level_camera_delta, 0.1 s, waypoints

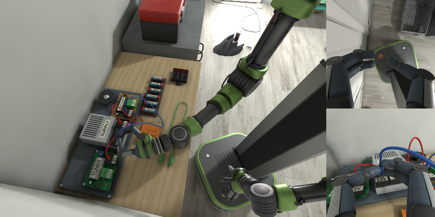R -190 627 251, -94 7 34, 34 -1 94, 2, tips 0 -8 127, 12 10 130, -12 12 132. L 245 843 116, -26 97 3, 13 0 99, 21, tips 0 19 130, 12 -19 130, -12 -19 130. Base. Camera 1585, -2 86 51, 100 3 0

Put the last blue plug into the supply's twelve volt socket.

R484507502502500496498t500518485i500483489m500481487 L500500500500499502501t500501500i500500500m500500500 B500500500
